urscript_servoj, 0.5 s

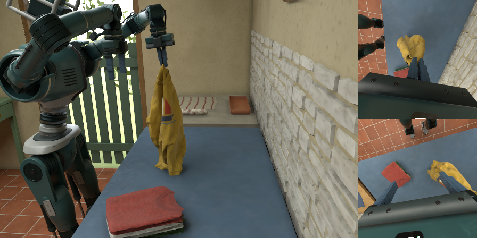R joints 123 34 -89 112 -57 97 -99, 339 -96 1260, 0 0 -100, 0 100 0, 110. L joints 122 26 -98 88 112 -94 -32, 476 95 1259, 11 0 -99, 99 -5 11, 4. Torso joints 499. Base. Camera 736 -1164 1449, -15 93 -32, 99 15 -4
servoj([2.1423, 0.5947, -1.5467, 1.9617, -0.9982, 1.6985, -1.7313]) # right
rq_move(0) # right
servoj([2.1207, 0.4586, -1.7178, 1.5423, 1.9580, -1.6324, -0.5541]) # left
rq_move(245) # left
set_torso([0.499])
set_base([0.000, 0.000, 0.0000])

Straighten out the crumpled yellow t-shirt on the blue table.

servoj([2.1427, 0.5946, -1.5464, 1.9623, -0.9975, 1.6986, -1.7302]) # right
servoj([2.2093, 0.5455, -1.6590, 1.5244, 1.9274, -1.7092, -0.6308]) # left
rq_move(241) # left
